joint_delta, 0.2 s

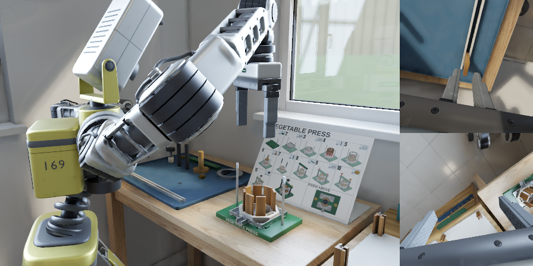R joints 147 62 -108 104 -55 115 -134, 330 -301 404, 0 0 -100, 0 100 0, 110. L joints 97 123 -97 94 -94 90 -97, 146 640 118, 0 0 -100, -92 -39 0, 22. Torso joints 348. Base. Camera 42 -881 535, 28 93 -22, 96 -29 -2

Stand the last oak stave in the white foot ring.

L500498470498498471507500 B500500500
